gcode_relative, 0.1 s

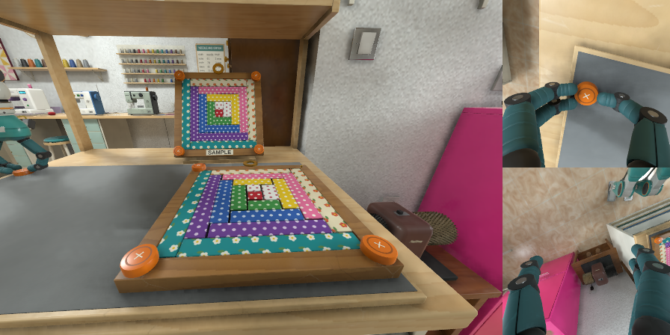R 294 -419 334, 0 0 -100, 0 100 0, 126, tips 0 -75 146, 12 74 147, -12 74 147. L 394 732 18, -3 4 -100, 51 -86 -5, 25, tips 0 23 129, 12 -19 130, -12 -19 131. Base. Head 18 22. Camera 188 28 196, 88 28 -37, 30 -95 0

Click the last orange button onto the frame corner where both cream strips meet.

T2 G91 G1 X-0.1 Y0.0 Z6.4 A0.0 B0.0 C0.0 S10.2
T2 M100 (index) 0.0 1.1 -0.3
